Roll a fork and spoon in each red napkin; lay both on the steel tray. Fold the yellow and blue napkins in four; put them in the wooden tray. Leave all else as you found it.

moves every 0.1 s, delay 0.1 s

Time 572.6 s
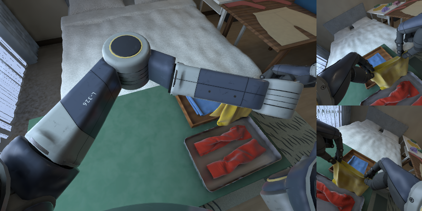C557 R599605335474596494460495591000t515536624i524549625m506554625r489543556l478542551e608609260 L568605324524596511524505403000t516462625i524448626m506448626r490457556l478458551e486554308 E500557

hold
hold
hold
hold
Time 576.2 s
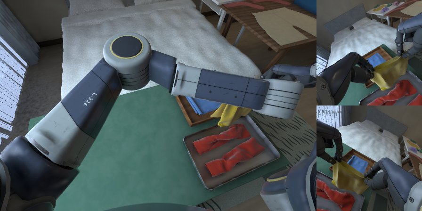C557 R599605336474596494460495591000t515536624i524549625m506554625r489543556l478542551e608609262 L568605325524596511524505403000t516463625i524448626m506448626r490457556l478458551e485554309 E500557

hold
hold
hold
hold
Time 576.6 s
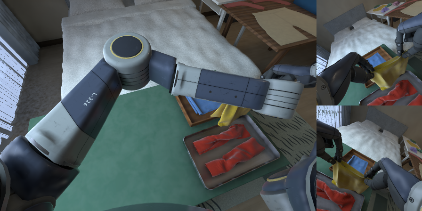C557 R599605336474596494460495591000t515536624i524549625m506554625r489543556l478542551e608609262 L568605325524596511524505403000t516463625i524448626m506448626r490457556l478458551e485554309 E500557

hold
R498503497 L498503497
R498506495 L497506495
R497509493 L496509494
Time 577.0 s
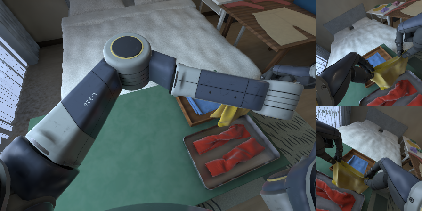C557 R599606335474596494460495591000t515536624i524549625m506554625r489543556l478542551e607610261 L567606324524596511524505403000t516463625i524448626m506448626r490457556l478458551e485555309 E500557

R497511492 L496511493
R497515493 L497515493501500500500
R497518495501499500500 L497518495
R498519498 L498519498501500501500
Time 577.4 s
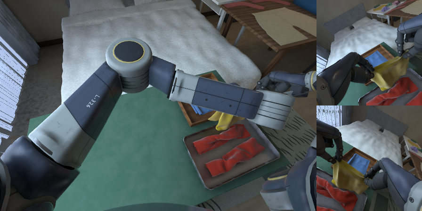C557 R598613333474596494459494591000t515536624i524549625m506554625r489543556l478542551e604614258 L567613322524596512524506403000t516463625i524448626m506448626r490457556l478458551e485558310 E500557

R498517502501500500500 L498517502
R497513507 L496514506501500500500e498501501
R495509512 L494509512
R493506516 L493505516
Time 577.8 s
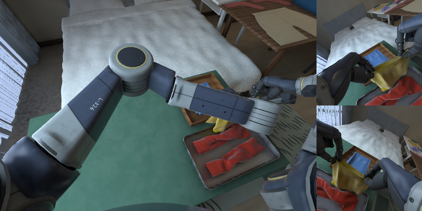C557 R597618336474596495459494591000t515536624i524549625m506554625r489543556l478542551e601617258 L565618325524596513524507403000t516463625i524448626m506448626r490457556l478458551e484560310 E500557

R492504517501500500500 L493503518
R493502518 L493503518
R493502518 L493503517
R493503517 L492503517e493496504
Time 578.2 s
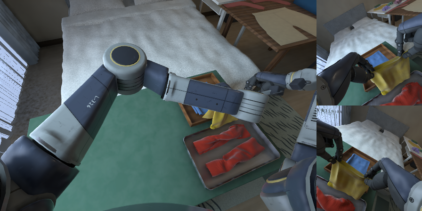C557 R594620344474596496459493591000t515536624i524549625m506554625r489543556l478542551e601615262 L563620333524596513524507403000t516463625i524448626m506448626r490457556l478458551e480561312 E500557

R493505517 L492504517
R493507516 L493507517
R493509515 L494510516
R494510515e502494509 L493511515
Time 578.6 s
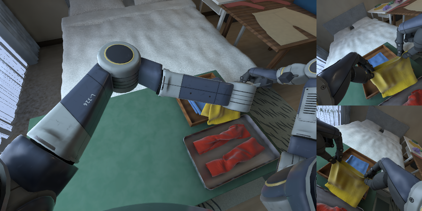C557 R591622352474596496459493591000t515536624i524549625m506554625r489543556l478542551e601614267 L560622341524596513524507403000t516463625i524448626m506448626r490457556l478458551e477562313 E500557

R494511515499500500500 L494511515
R494512514 L494512514
R494512514 L494512514499500500500
R494511515 L493511515
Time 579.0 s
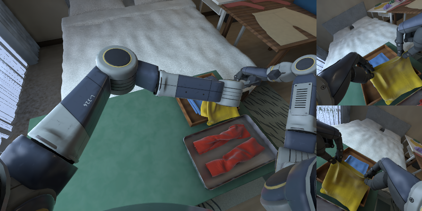C557 R589628358474596494459494591000t515536624i524549625m506554625r489543556l478542551e600613270 L558628348523596512524506403000t516463625i524448626m506448626r490457556l478458551e475565314 E500557

R494511515500501499500 L493511515
R494511514 L494512514e498501501
R494512514 L494512515
R494512515 L494511515500500499500
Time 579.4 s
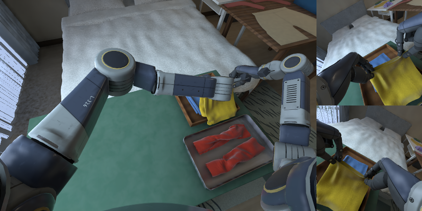C557 R587632365474596494459495591000t515536624i524549625m506554625r489543556l478542551e599612275 L555632354523597512524506403000t516463625i524448626m506448626r490457556l478458551e473566314 E500557

R494512514500500499500 L494512514499500499500
R494512514499500499500 L494513514
R494512514 L494513514499500500500
R494513514 L494513514
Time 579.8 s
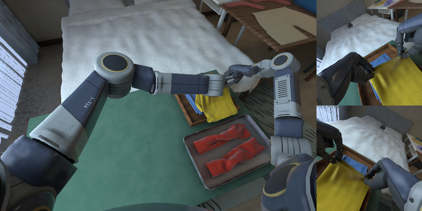C557 R584637372475597493459496591000t515536624i524549625m506554625r489543556l478542551e598610279 L553637361524597510524504403000t516463625i524448626m506448626r490457556l478458551e472570314 E500557

R494513514500500499500e498490512 L494513513499500499500
R494512514499500499500 L494513513
R494512514 L494512514
R494514513 L494513513499500500500
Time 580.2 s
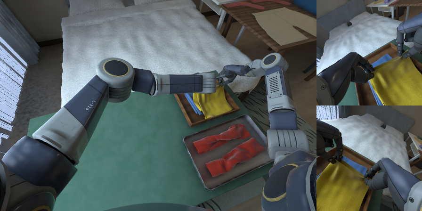C557 R582644378476597491459498591000t515536624i524549625m506554625r489543556l478542551e596608285 L551644367525596509524503403000t516463625i524448626m506448626r490457556l478458551e472574314 E500557

R494513514499500499500 L494512514
R494513513 L494513514499500499500
R494513513499500499500 L494512514498499499500
R495513513499500499500 L494511513
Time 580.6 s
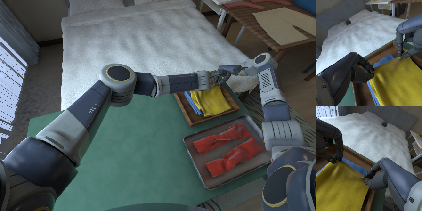C557 R580649384476597489459500591000t515536624i524549625m506554625r489543556l478542551e593605291 L549649374525597506524500403000t516463625i524448626m506448626r490457556l478458551e473578312 E500557

R495513513499500499500 L494511512499500500500
R495512512499501499500 L495510511499500500500
R495511510499501499500 L496508510498500499500
R496508507499500499500 L496506507
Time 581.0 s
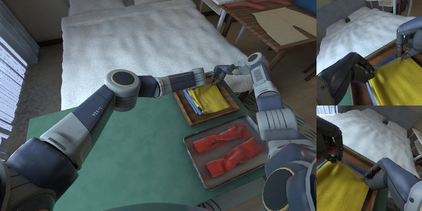C557 R578655390477597487460502591000t515536624i524549625m506554625r489543556l478542551e589600298 L547653379526597504524497403000t516463625i524448626m506448626r490457556l478458551e476581310 E500557

R497506504 L497504504
L498502501500500500500
hold
L499500499
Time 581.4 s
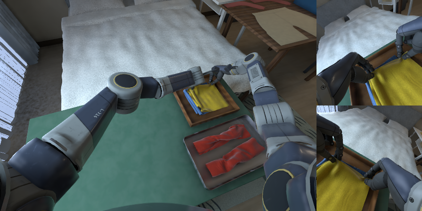C557 R578656391478597487459503591000t515536624i524549625m506554625r489543556l478542551e587599300 L546654380526597503524497403000t516463625i524448626m506448626r490457556l478458551e477581310 E500557

hold
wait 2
L498500498
R499499497 L498499497
R499499496 L498499497
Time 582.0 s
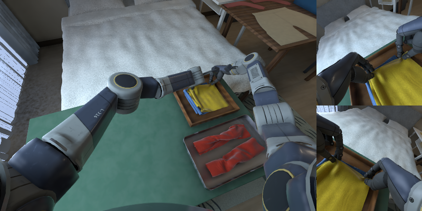C557 R577656391478597487459503591000t515536624i524549625m506554625r489543556l478542551e587599299 L546654380526597503524497403000t516463625i524448626m506448626r490457556l478458551e476581310 E500557

R499500497
hold
hold
R499500501 L499500500
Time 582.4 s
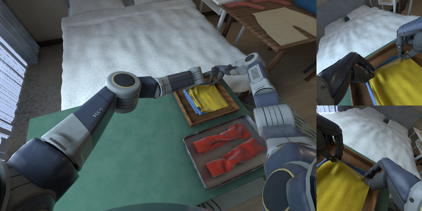C557 R577656390478597487459503591000t515536624i524549625m506554625r489543556l478542551e588600299 L546654380526597503524497403000t516463625i524448626m506448626r490457556l478458551e476581310 E500557

R498501502 L498501501
R498501503 L498501503
R497501504 L497502505501500500500
R497502506501500501500 L497502506502500500500
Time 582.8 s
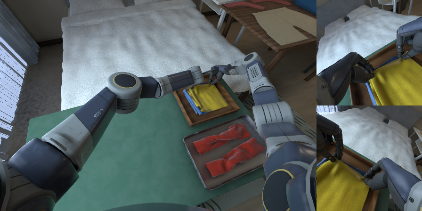C557 R577657392478597487459503591000t515536624i524549625m506554625r489543556l478542551e586598301 L546654382526597504524497403000t516463625i524448626m506448626r490457556l478458551e477582310 E500557

R497503507 L497502506
R497502506501500501500 L497502506501500500500
R498501505502500500500 L497502505
R498501504 L498501503501500500500
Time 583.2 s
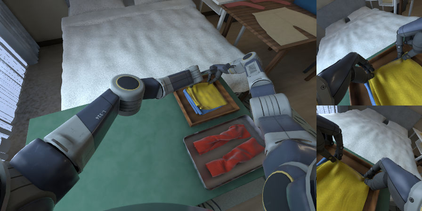C557 R576658395476596488459501591000t515536624i524549625m506554625r489543556l478542551e583594305 L545655385526596505524499403000t516463625i524448626m506448626r490457556l478458551e479583308 E500557

R498501502 L498501502
hold
hold
hold
hold
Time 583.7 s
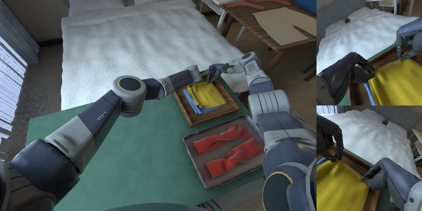C557 R576658396477597489459500591000t515536624i524549625m506554625r489543556l478542551e582592306 L545655385526597506524499403000t516463625i524448626m506448626r490457556l478458551e479583308 E500557

hold
R499499499t502521492i497490496m500493496r500500501 L499499499t500489496i498506498m500504497r499500501l500500501
Rt501510496i499500499m500501498r501498503l501498502 Lt500497498i499498500m500497499r500502503l501502502
R499498499t500496499i500512500m501509500r501498505l500499504 L499498499t499506499i500490500m500489499r500502505l501502505
Rt500491500i500516500m500511501r500498508l500498505 Lt499510500i500485501m500488500r500502508l501502507
R499499499t500489501i500517499m500510502 L499499499t500511500i500488499m500490500
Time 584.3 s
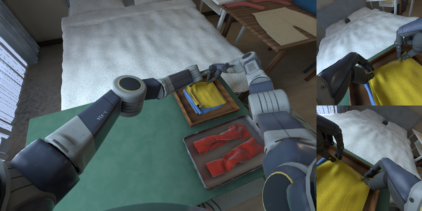C557 R576657396477597489459500591005t515536623i523554626m506559624r490541560l478540554e582592307 L545655386526596506524499403008t515464624i524443626m506441625r490459560l479461554e479582308 E500557

R498498499t500493501i500509500m500505501l500500502 L499499499t500506500i500495499r500500504
Rt500498500i500502500r500500502l501500502 L499498499t500502500r500500502l500500502
R499499498
Rl500500502 L498499499
